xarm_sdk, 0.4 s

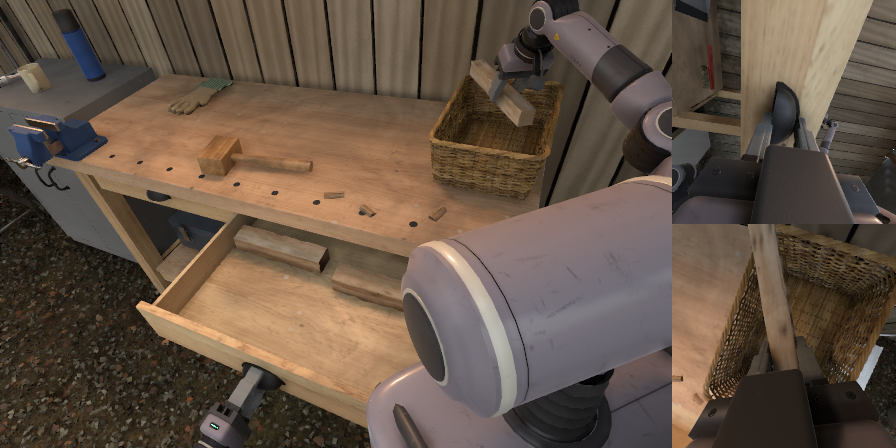R 643 -393 333, 45 -5 -89, -25 -97 -7, 36. L 362 310 48, 69 -72 1, -1 1 100, 33. Camera -30 208 763, 70 -18 -69, -34 -93 -11
right.set_servo_cartesian([642.6, -392.6, 332.7, -175.2, -26.4, -16.6])
right.set_gripper_position(324)
left.set_servo_cartesian([361.6, 310.0, 48.3, 89.4, 0.0, 43.9])
left.set_gripper_position(301)

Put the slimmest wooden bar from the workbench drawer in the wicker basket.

right.set_servo_cartesian([632.2, -393.8, 254.6, -178.7, -25.8, -16.1])
right.set_gripper_position(237)
left.set_servo_cartesian([362.6, 311.5, 50.1, 89.3, 0.8, 44.2])
left.set_gripper_position(208)
